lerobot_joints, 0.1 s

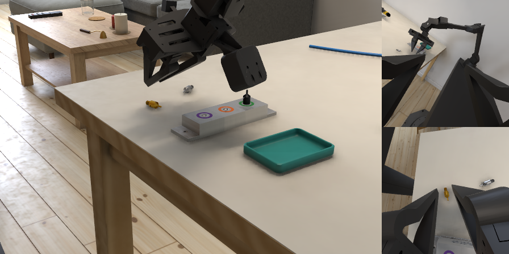R joints 35 42 71 41 64 87, 444 -57 45, -22 56 -80, 94 35 -1, 24. L joints 48 -23 152 142 38 46, 241 154 225, 33 -94 -12, -89 -35 29, 66. Camera 132 -674 275, 47 79 -40, 86 -51 0
{"right_j1.pos": 34.9, "right_j2.pos": 42.1, "right_j3.pos": 70.6, "right_j4.pos": 40.8, "right_j5.pos": 63.9, "right_j6.pos": 87.0, "right_grip.pos": 36, "left_j1.pos": 48.0, "left_j2.pos": -23.4, "left_j3.pos": 152.3, "left_j4.pos": 141.8, "left_j5.pos": 37.8, "left_j6.pos": 45.7, "left_grip.pos": 100}

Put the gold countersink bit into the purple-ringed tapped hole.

{"right_j1.pos": 34.8, "right_j2.pos": 42.2, "right_j3.pos": 71.2, "right_j4.pos": 41.9, "right_j5.pos": 63.4, "right_j6.pos": 85.7, "right_grip.pos": 36, "left_j1.pos": 48.0, "left_j2.pos": -23.4, "left_j3.pos": 152.3, "left_j4.pos": 141.8, "left_j5.pos": 37.8, "left_j6.pos": 45.7, "left_grip.pos": 100}
